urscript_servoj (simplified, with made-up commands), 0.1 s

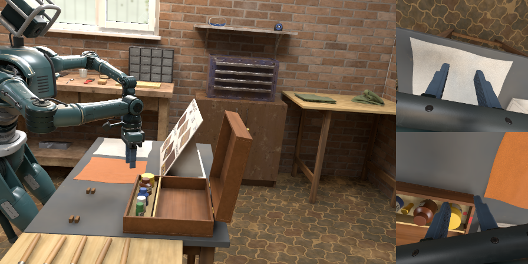R joints 71 56 -73 94 -100 92 18, 484 -315 916, 0 0 -100, -31 95 0, 39. L joints 95 58 -109 104 -91 75 -51, 447 288 896, 0 0 -100, 99 -11 0, 43. Torso joints 395. Base. Camera 521 -1559 1404, 15 95 -28, 99 -14 7
right: servoj([1.2474, 0.9793, -1.2740, 1.6416, -1.7467, 1.6120, 0.3206])
right: rq_move(164)
left: servoj([1.6639, 1.0108, -1.9011, 1.8135, -1.5822, 1.3173, -0.8858])
left: rq_move(156)
set_torso([0.395])
set_base([0.000, 0.000, 0.0000])

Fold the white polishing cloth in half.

right: servoj([1.2444, 0.8943, -1.2760, 1.7049, -1.7617, 1.6352, 0.7216])
left: servoj([1.6422, 0.9821, -1.9049, 1.7977, -1.5960, 1.2954, -0.8681])
left: rq_move(163)
set_base([0.000, 0.000, 0.0001])
